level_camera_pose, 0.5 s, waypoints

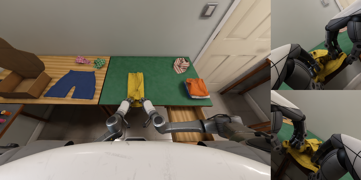R 51 684 312, -25 86 45, -26 -51 82, 25, tips 15 29 134, 25 69 135, 6 72 135, -11 69 131. L -37 684 311, 26 85 46, -25 52 -82, 24, tips 15 -29 134, 25 -72 135, 6 -66 136, -11 -69 131. Base. Head 0 56. Camera 1496, 0 83 56, 100 0 0
R513671328475586545474449582025t500500500i500500500m500500500r500500500 L491671328526585546475552418024t500500500i500500500m500500500r500500500 B500500500 E500500

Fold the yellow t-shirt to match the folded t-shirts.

R513670328475586545474449582010t502508500i500490500m500492500r500489500 L491670328526585546475552418008t502492500i500508500m500510500r500510500
